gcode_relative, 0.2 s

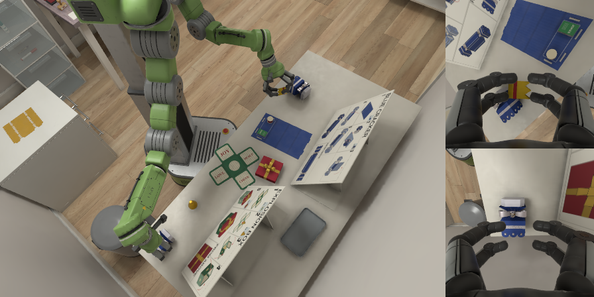R 71 -705 106, 0 0 -100, 85 -52 0, 40, tips 18 -28 130, 18 28 130, -18 28 130, -18 -28 130. L 465 -29 124, 42 -30 -86, -91 -9 -41, 14, tips 18 19 129, 18 -11 127, -18 -26 130, -18 25 130. Base. Camera 424 -815 1183, -15 42 -90, 98 15 -9

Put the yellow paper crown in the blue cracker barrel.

T1 G91 G1 X0.0 Y0.0 Z0.0 A0.0 B0.0 C0.0 S40.3
T2 G91 G1 X-19.5 Y-35.5 Z-21.7 A-0.8 B4.9 C-7.2 S13.5
